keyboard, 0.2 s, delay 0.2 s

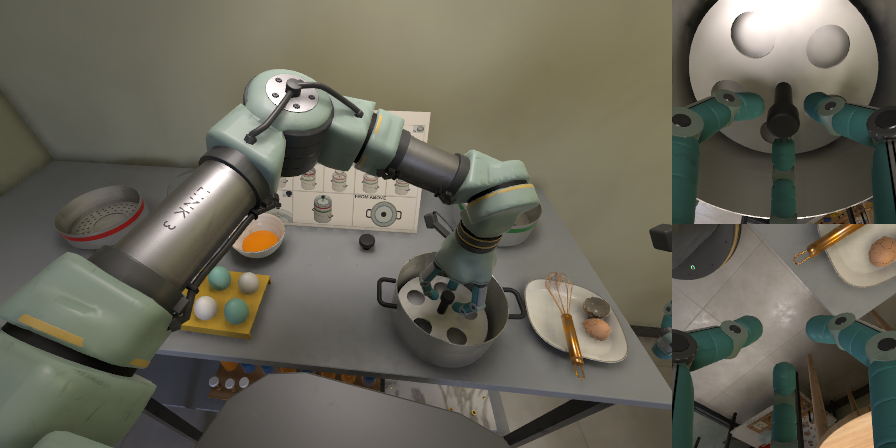R 413 348 150, 0 100 0, 98 0 18, 36, tips 0 -26 146, 22 13 147, -22 13 147. L 208 477 302, 0 100 0, 55 0 83, 33, tips 0 24 147, 21 -12 146, -21 -12 146. Base. Head 14 44. Camera 566, 0 70 72, 100 0 0

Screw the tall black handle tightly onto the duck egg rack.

R> x1 L> a1 s1 q23
